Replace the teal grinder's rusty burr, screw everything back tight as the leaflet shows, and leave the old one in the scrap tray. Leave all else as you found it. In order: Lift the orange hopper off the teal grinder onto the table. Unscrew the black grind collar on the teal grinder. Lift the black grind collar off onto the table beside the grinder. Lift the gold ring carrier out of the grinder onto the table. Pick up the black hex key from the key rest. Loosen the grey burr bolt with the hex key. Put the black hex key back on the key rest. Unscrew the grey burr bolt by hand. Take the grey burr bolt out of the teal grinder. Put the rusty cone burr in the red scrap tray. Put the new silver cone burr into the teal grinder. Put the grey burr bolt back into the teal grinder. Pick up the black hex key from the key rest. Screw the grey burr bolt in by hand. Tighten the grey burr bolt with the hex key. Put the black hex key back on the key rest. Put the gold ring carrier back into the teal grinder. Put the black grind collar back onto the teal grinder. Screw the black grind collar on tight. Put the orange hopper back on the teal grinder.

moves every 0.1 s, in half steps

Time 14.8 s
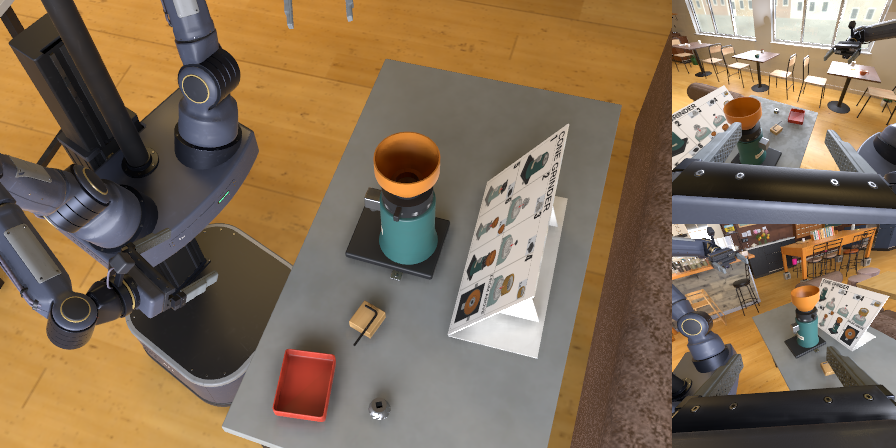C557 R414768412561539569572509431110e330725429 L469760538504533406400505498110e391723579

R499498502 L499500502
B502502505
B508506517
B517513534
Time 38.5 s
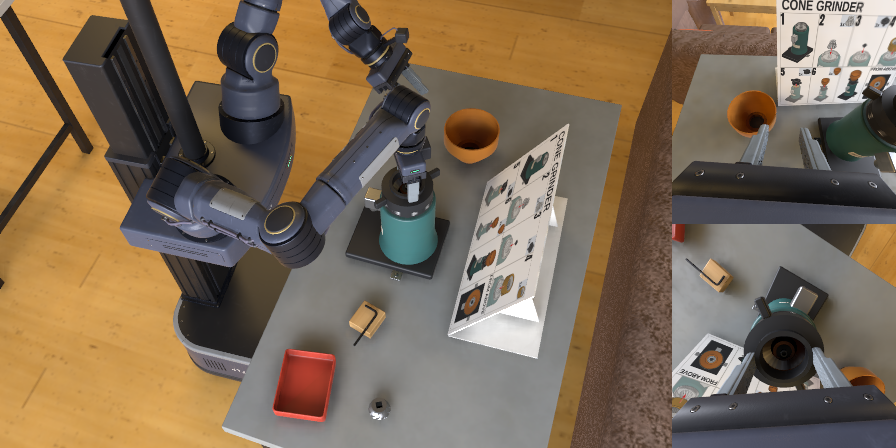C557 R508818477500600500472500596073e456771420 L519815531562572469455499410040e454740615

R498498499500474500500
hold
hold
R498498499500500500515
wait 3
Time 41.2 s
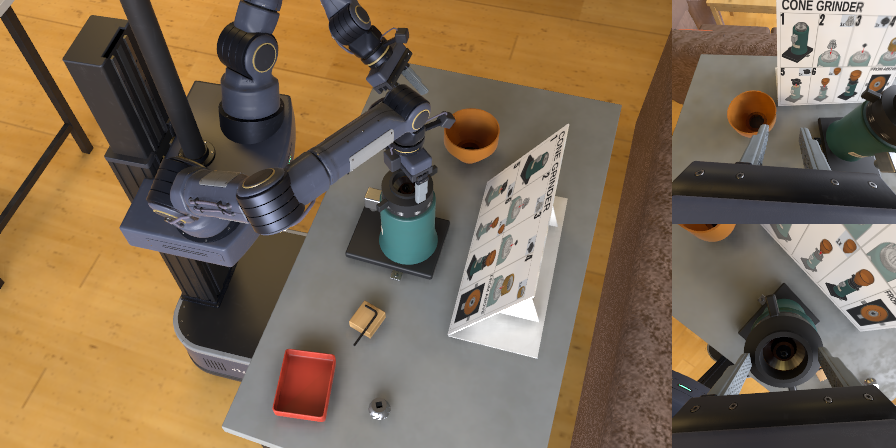C557 R508817477500600500540500409088e449752426 L519815531562572469455499410040e454740615

R498498499500608500500
R498498499500610500500
R496500499500612500500
R497498500500612500500
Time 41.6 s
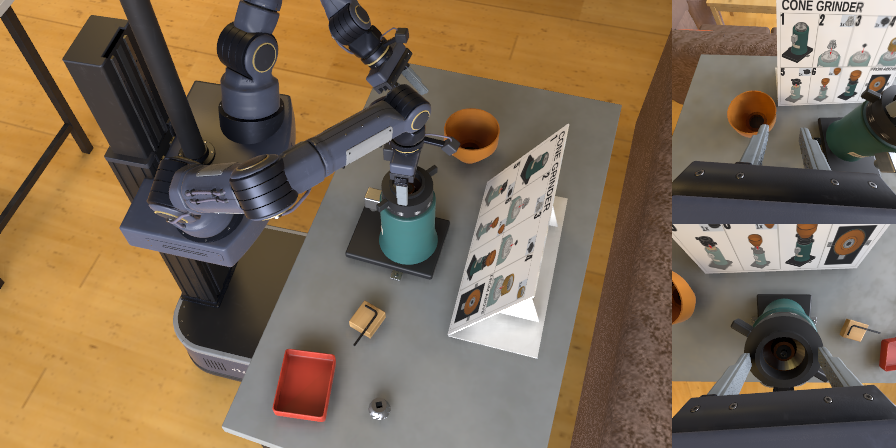C557 R508817476500600500465500406088e446747430 L519815531562572469455499410040e454740615

R497498500500610500500
R498498499500610500500e494484516
R498500499500612500500
R498500499500612500500
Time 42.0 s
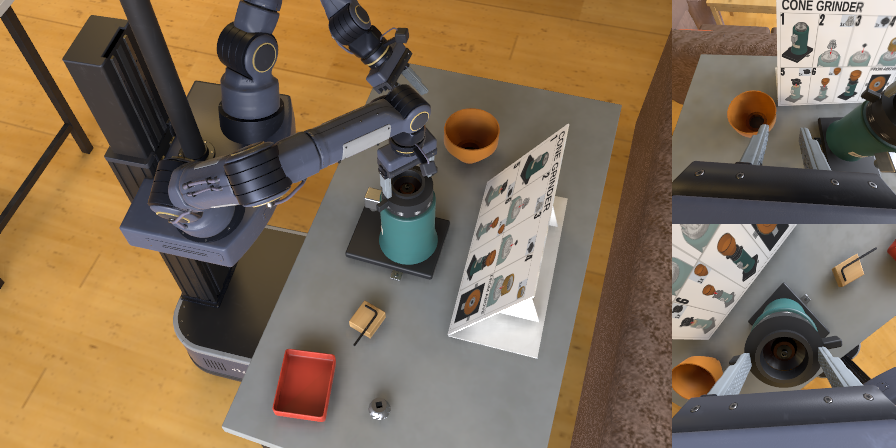C557 R508817476500600501408500460088e445743433 L519815531562572469455499410040e454740615

R497498500498608499500
R497500500500610500500
R497500500500602500500
R498500499500566500500
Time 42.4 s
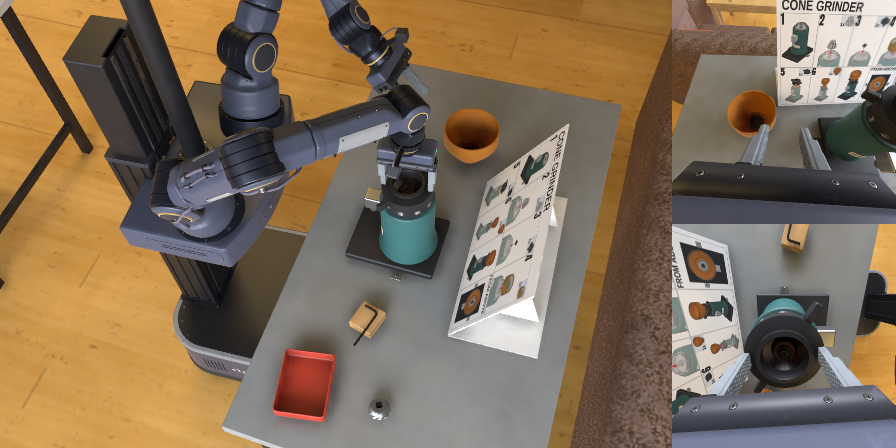C557 R508818477500600500406500534088e443739438 L519815531562572469455499410040e454740615

R497498500500526500500
R497498500500504500500
R498498499500500500460
R497500497500500500460
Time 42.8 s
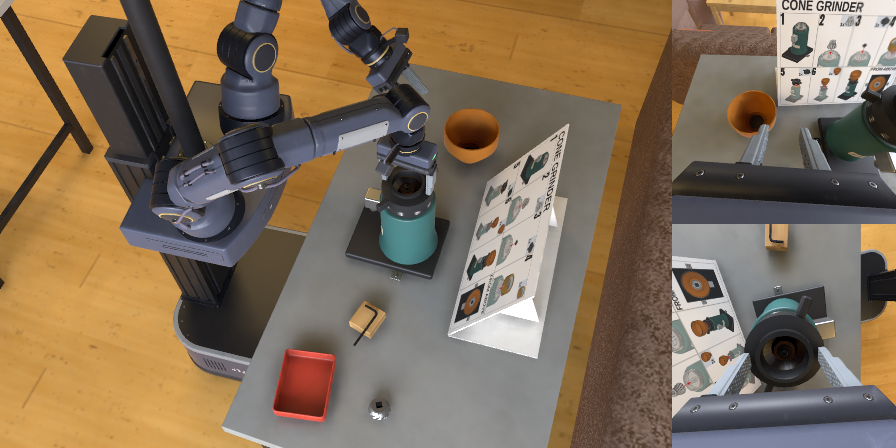C557 R509817477500600500411500545088e443738439 L519815531562572469455499411040e454740615

R497500497500500500460
R497498500500500500460
R498498499500500500490
R498498499500500500490
